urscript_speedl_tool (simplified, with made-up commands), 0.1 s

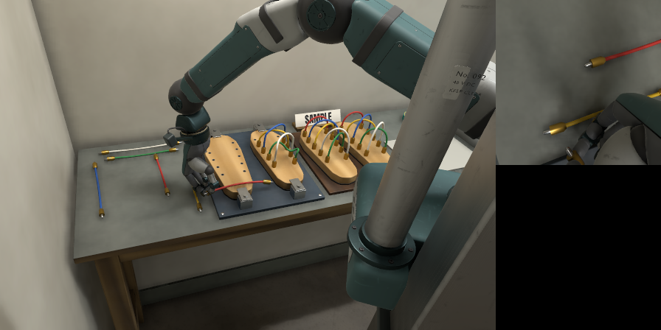R -49 591 642, 58 65 -49, -46 75 46, 1, tips 18 33 107, 19 55 109, 6 45 63. Base. Camera 612, 4 61 79, 100 -6 0

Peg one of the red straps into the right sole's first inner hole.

speedl(in_tool([0.000, 0.000, 0.000, 0.00, 0.00, 0.00]), a=5)
rq_move(254)
set_thumb([0.007, 0.010, -0.010])
set_index([0.008, -0.013, -0.011])
set_middle([0.000, 0.000, 0.000])
set_base([0.000, 0.000, 0.00])
